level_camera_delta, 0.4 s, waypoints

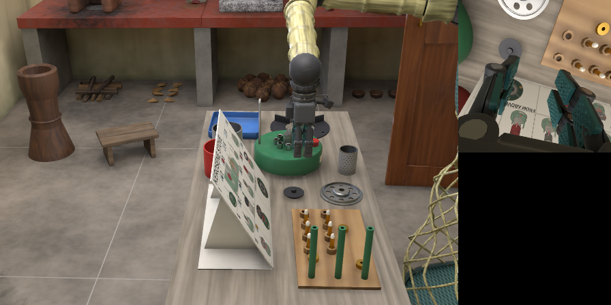R 193 739 1430, 1 100 1, -2 1 -100, 50. Camera 943, -1 47 88, 100 2 0

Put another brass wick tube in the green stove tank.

R523600381499497501500
